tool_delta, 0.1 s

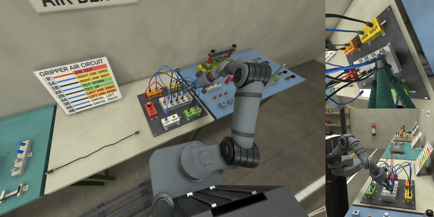R 189 609 607, -54 80 26, 72 27 64, 11. Base. Head -13 55. Camera 715, 0 82 57, 100 0 0

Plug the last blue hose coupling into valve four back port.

R497502505500500500489 B500500500
